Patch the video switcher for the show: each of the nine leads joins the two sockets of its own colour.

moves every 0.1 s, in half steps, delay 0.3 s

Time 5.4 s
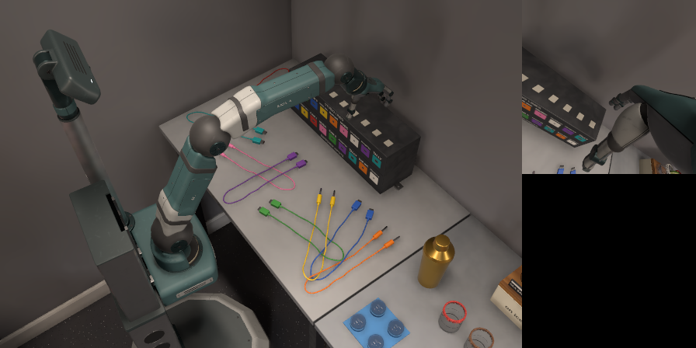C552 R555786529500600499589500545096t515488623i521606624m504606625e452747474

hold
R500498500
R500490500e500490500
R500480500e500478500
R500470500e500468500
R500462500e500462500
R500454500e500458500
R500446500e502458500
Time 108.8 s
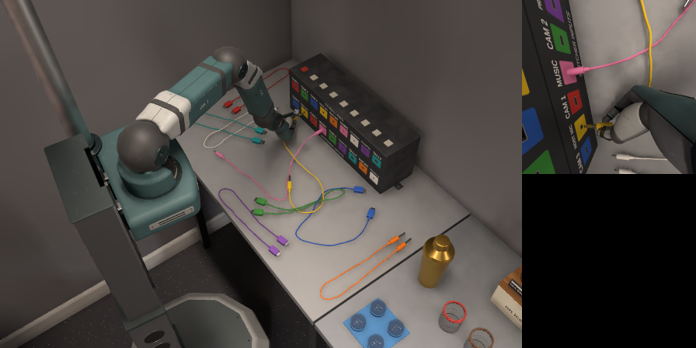C552 R505864595537530588503594467002t514534625i516558627m507544566e462741528

Rt502510497i501489496m500500499
Rt503511497i502488496m500500498
Rt503512497i502487496
R502500502t503514496i502485495m500501498
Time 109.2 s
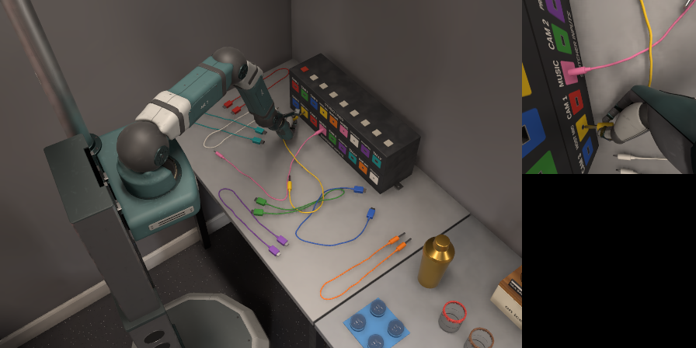C552 R506864595537530588503594466002t513534625i516558627m507544566e462741528

R496500499m500501498
R491498495
R487498492500498500500t502512497i502487496
R487498492t502509498i502490497
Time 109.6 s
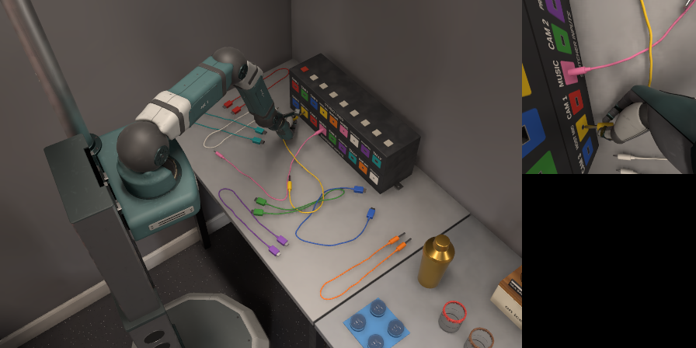C552 R506864595537530588503594467002t513534625i516558626m507545564e462742528

R493500493t502508498i501491498m500499501
Rm500499502
Rm500499503
Rt502509498i502490497
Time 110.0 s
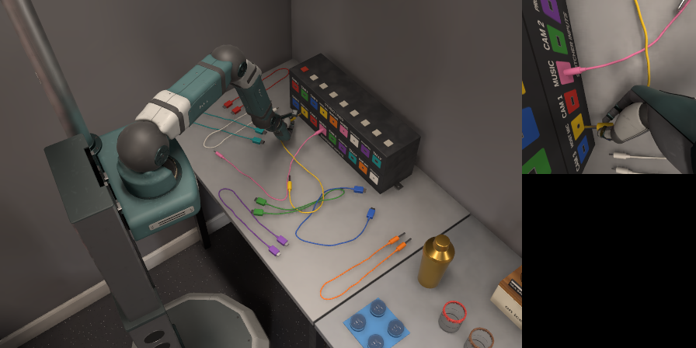C552 R503863594536530588503594467003t513533625i516558627m507545563e461740529

R500500500502500500500
R502498498506504501500
R504496497508508501500
R506496497508508501500
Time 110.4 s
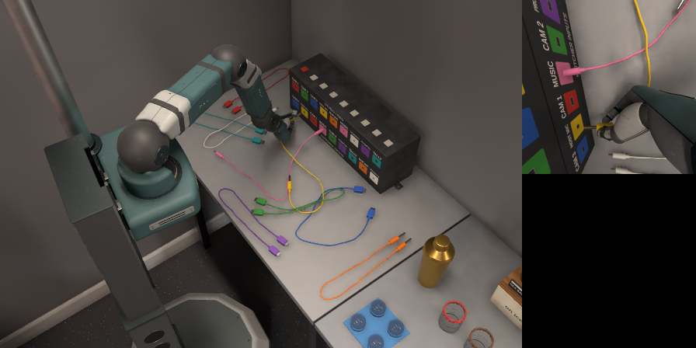C552 R503864594536530588503594467002t514533625i516557627m507544566e461740529

R506496499508508501500
R504498499506506501500
hold
hold
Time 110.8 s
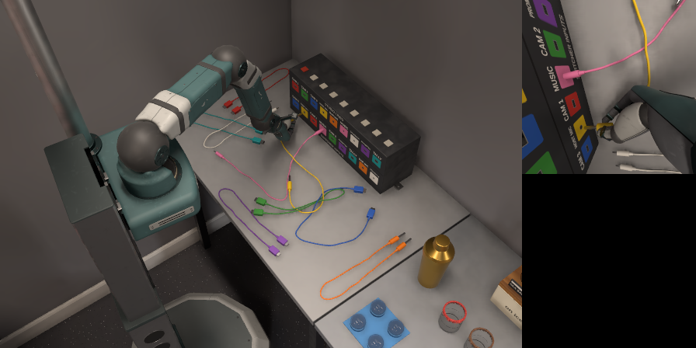C552 R504863593541525588501596473002t514533625i516557627m507544566e462740529

hold
R500502500502500498500
R502502500
R504502502502500498500
R506500503
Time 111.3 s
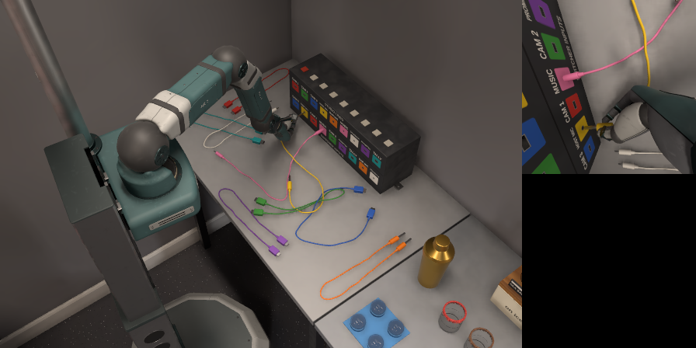C552 R505862593542523588500597474002t514533625i516557627m507544566e462741528

R506500503
R507498505
hold
R506500503
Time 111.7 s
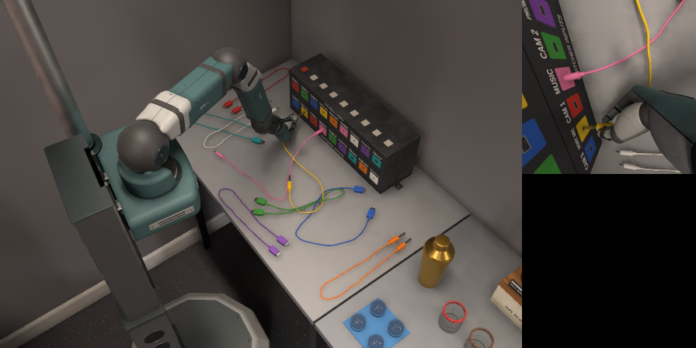C552 R506863594542522588501597475002t514533625i516557627m507544566e462742528

hold
hold
hold
R500498502t502511497i501489497
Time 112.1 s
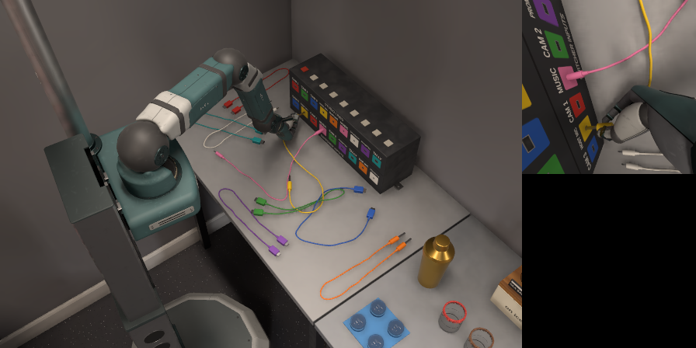C552 R507863595542522588502597475002t514533625i516557627m507544566e462742528

R501498504t502512497
R505500505500502500500m500500499
R509500505i502488496
hold
hold
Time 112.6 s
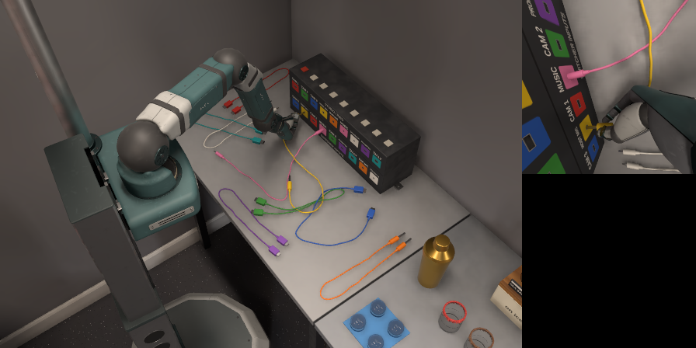C552 R507863595542522588501597475002t514534625i516558627m507544566e462743528

hold
R506500503t502512497i502487496m500500499
R509500507
R511500507t502514496i502486495m500501498
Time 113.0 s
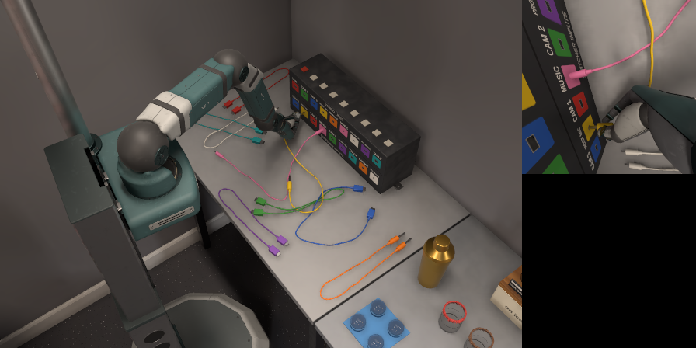C552 R508863596543522588501597475002t514534625i516558627m507544565e462743528

R511498507t503515496i503484495
Rt503517495i503482494
R507498507502502500500t504518494i503481493
R507500507t504520493i503479492m500500499
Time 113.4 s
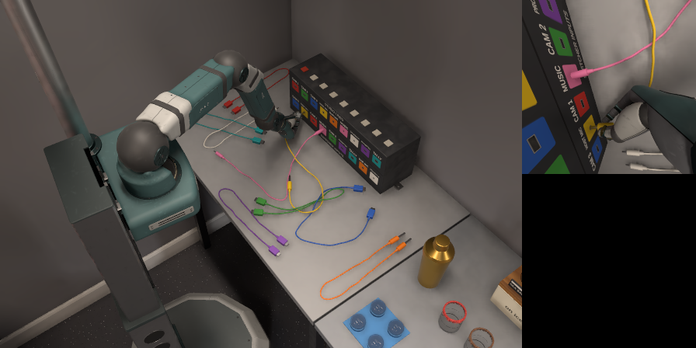C552 R509863596543522588501597475001t512534625i516557627m507545564e463744528

Rt505521492i504478491
R507500509t505521493
R511498511
R514498514
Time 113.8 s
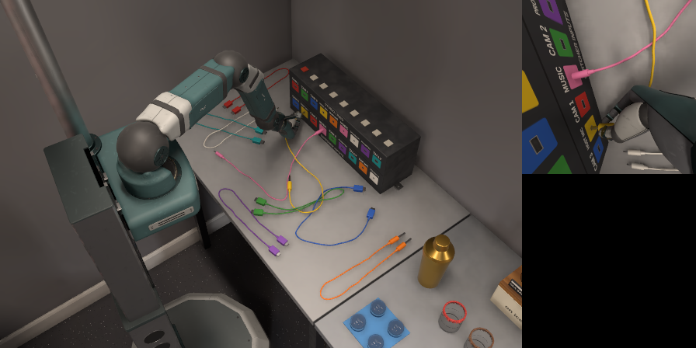C552 R509863596543522587501597475001t512535625i516557627m507545563e463744528

R514498514
R509498509
hold
hold
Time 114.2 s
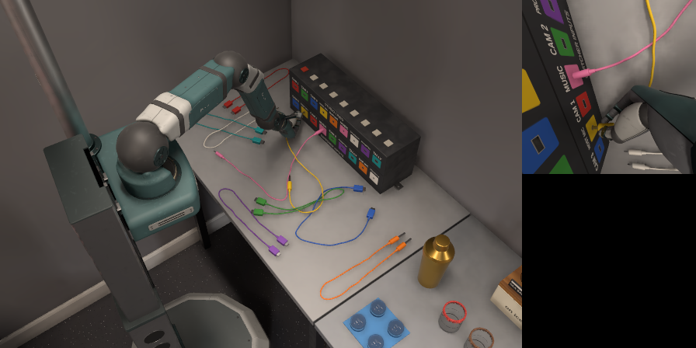C552 R510863597544522587501597475001t512535625i517556627m507545563e463744527

R511498509t506529489i504473488
R515498512t506530488i504471486
R516498514i505471486
R516498516t507530488
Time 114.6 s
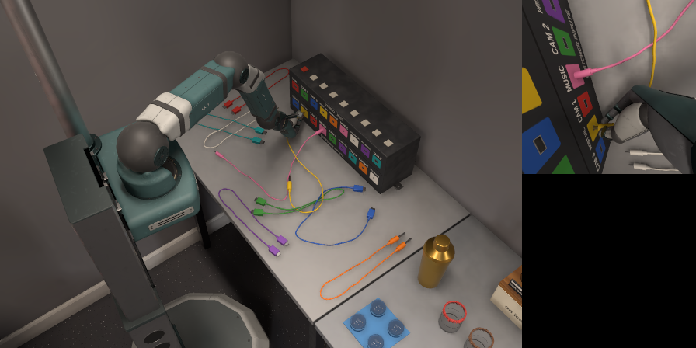C552 R510863597544522587501597475001t511534625i517556626m507545563e463744527

R518496518
R520496521
R521496523
R523496523502502498500
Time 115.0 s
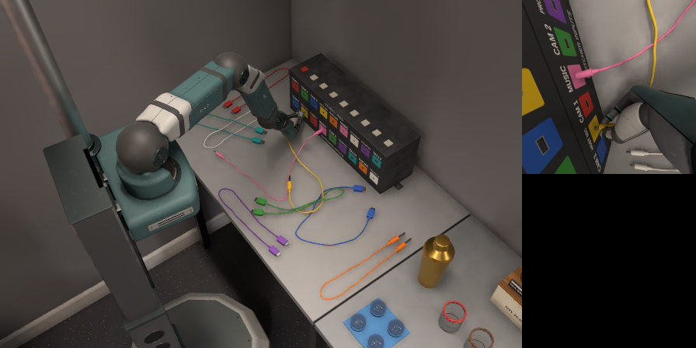C552 R511863597544522587501597475000t509535625i516555626m507545563e463745527

hold
hold
hold
R510498515t511525491i504477489
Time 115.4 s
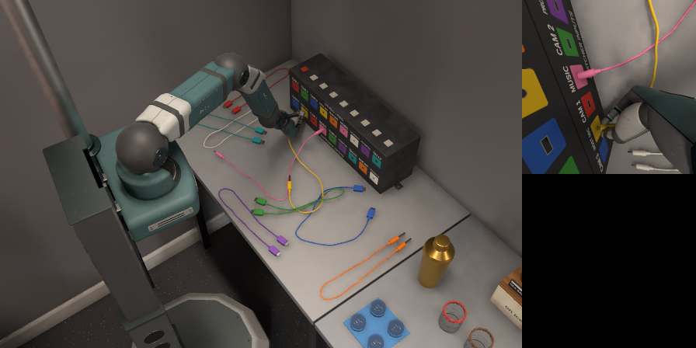C552 R512862597544522587500597475000t506536624i516554626m507545563e463745527

R501498510502498498500t511522493i504480492
R490500501t511520494i503482493
R481500491t509519495i502484494
R470502484500498500500t508518495i503484494
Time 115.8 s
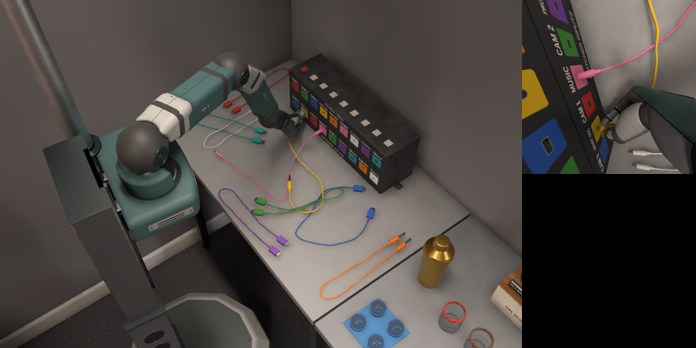C552 R511862597544522587500597475000t507535624i517553626m507545563e463745527

R463502477498496500500t507517495i503485494
R464502479t503514496i502489496
R473504488500498500500t500507498i500495498m500500501
R486502496t500508498i500494498m500499502
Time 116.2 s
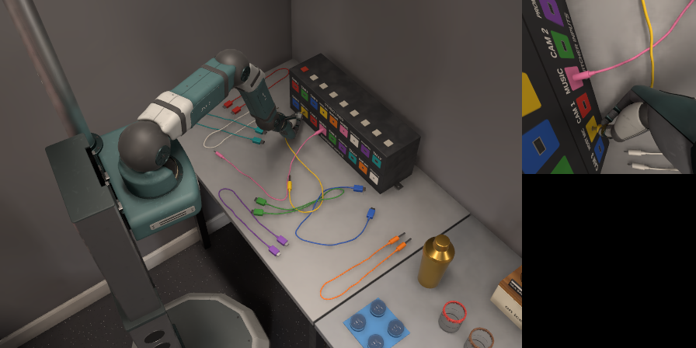C552 R507862594543522588501597476000t516540624i518550625m507545563e463742528

Rt501506498i501494498
R498500498m500500502
Rt501507498
hold
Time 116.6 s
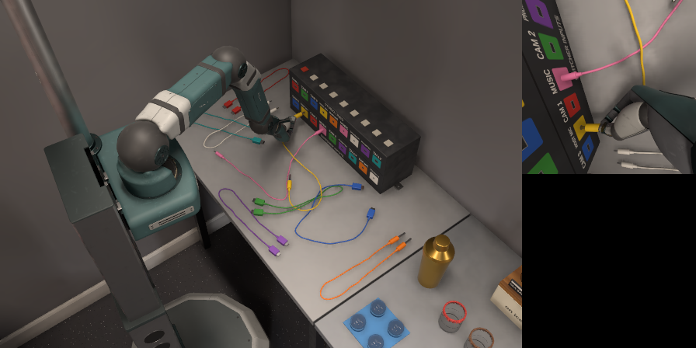C552 R504863593542522588501597476000t515540625i517550625m507544564e462741529

Rt500505499i500496499m500500501
Rt500498499i499503500m500499503
Rt500488500i498514501m500499506
Rt500482500i498522500m499499508
Rt500484500i498520500m499500507
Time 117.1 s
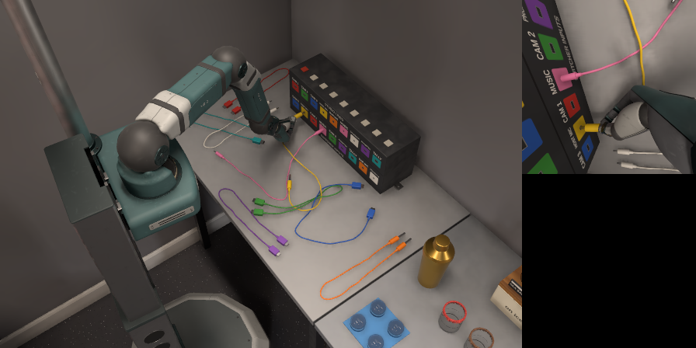C552 R504863593542522588501597476000t515540624i517550625m507545565e462741529

Ri499511499
Rt500496500i500504500m500501503
hold
R495498495
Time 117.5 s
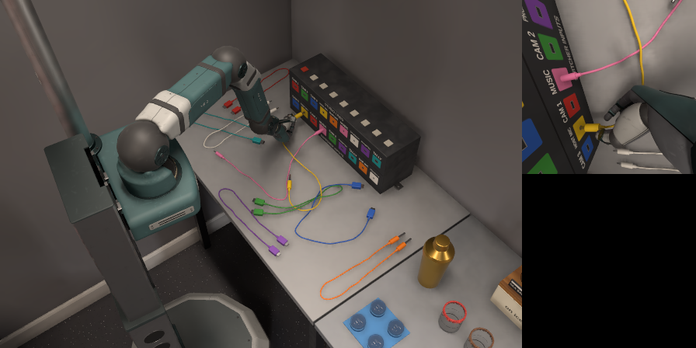C552 R504863593542522588501597476018t515524624i515570625m506543574e462741529

R474488483500498500500
R454476466498494498500
R444464446497488494500m500500499
R447456439492480487500t500498500i500502500
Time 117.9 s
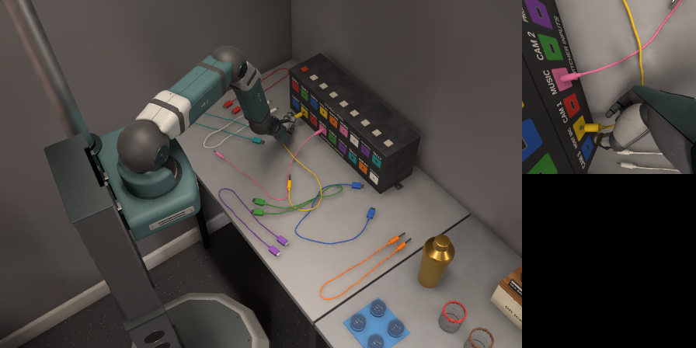C552 R503862592542522588501597476022t515521624i515573626m506544576e462741529

R470454448482462469500
R497454463472444454500
R508456469467438447500
R510456471467436447500
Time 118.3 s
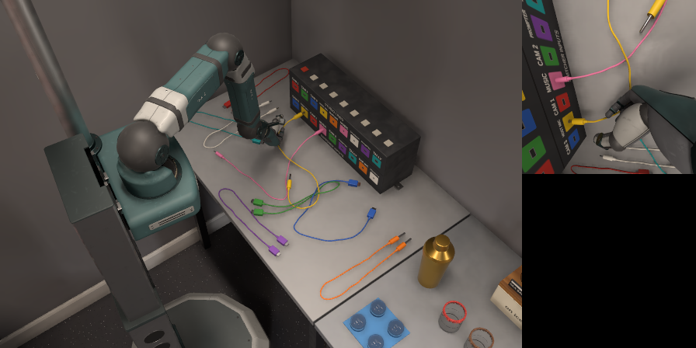C552 R493856582535523591508596473022t515521624i515573626m506544575e460730530

R508454473464436449500
R508454473464436449500
R508454473464434449500
R505454474462434451500
